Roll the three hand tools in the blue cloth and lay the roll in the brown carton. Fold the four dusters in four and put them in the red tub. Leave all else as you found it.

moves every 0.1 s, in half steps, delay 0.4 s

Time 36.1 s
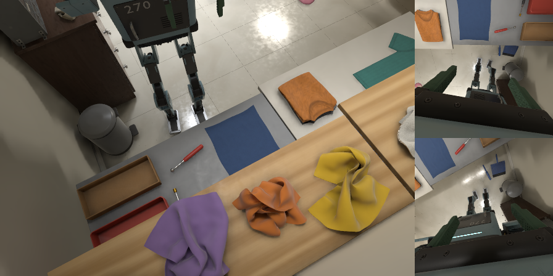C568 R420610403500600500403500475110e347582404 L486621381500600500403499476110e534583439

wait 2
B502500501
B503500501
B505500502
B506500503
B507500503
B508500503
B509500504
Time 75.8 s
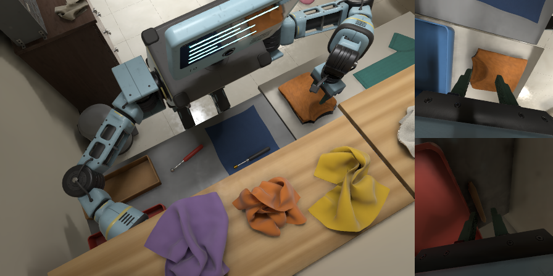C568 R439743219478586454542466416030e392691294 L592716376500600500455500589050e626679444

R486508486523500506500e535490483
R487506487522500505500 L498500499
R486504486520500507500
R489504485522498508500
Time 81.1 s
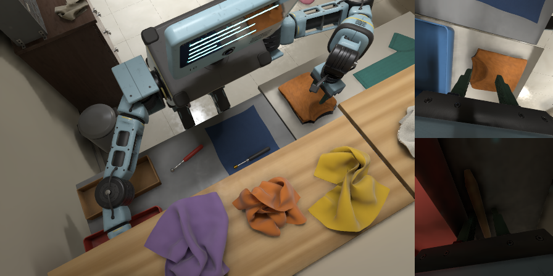C568 R430760212480598495546505411032e415696286 L591716377500600500455500589050e626678444

R500500500500500500494
hold
R500500500500500500494
R500500500500500500494
R500500500500500500494
R500500500500500500494
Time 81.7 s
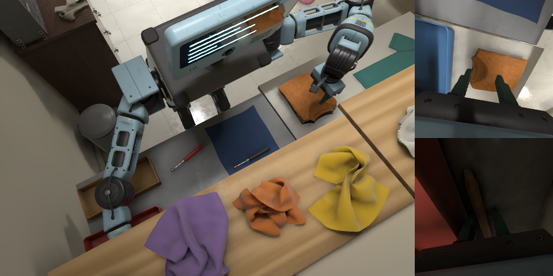C568 R430760212480598495546505411030e415696286 L591716376500600500455500589050e626678444

R500500500500500500494
hold
R500500500500500500494
hold
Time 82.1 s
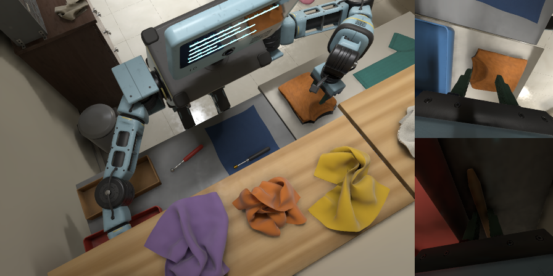C568 R430760212480598495546505411018e415696286 L591716376500600500455500589050e626678444

hold
R527480502494500498500
R556462505490500497500
R568468515
R571488528
R574496533
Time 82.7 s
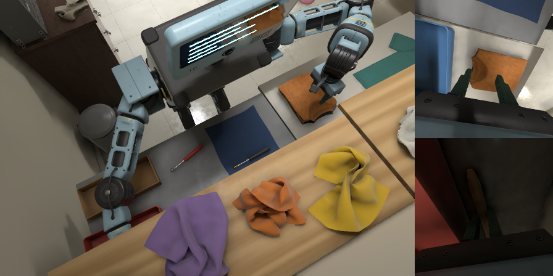C568 R431760212480598495546505411016e415696286 L591716376500600500455500589050e626678444

R577496536
R578498537e525498495
R578498537e527498496
R577498539e529502496
